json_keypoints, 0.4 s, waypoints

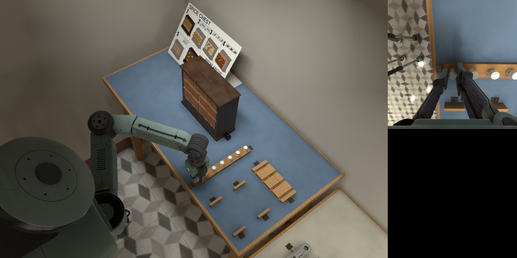R 616 37 41, 0 0 -100, 100 0 0, 15. Base. Camera 217 -504 1339, 34 47 -82, 81 -58 0
{"arm": {"points": [616.4, 37.1, 160.8, 598.6, 36.9, 40.8, 633.9, 37.0, 40.8]}, "base": [0.0, 0.0, 0.000]}

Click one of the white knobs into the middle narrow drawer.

{"arm": {"points": [614.4, 43.0, 206.1, 609.0, 43.2, 85.8, 629.4, 43.2, 86.6]}, "base": [0.1, -0.1, 0.000]}
